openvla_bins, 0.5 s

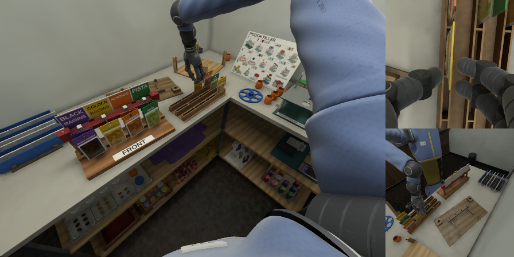R 16 -299 954, 15 56 81, 71 52 -49, 14, tips 0 -19 177, 15 17 178, -15 17 178. Base. Camera 635, 0 -68 -74

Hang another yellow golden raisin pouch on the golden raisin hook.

128 128 128 128 128 128 6 128 132 128 128 124 128 128 124 128 128 128 128
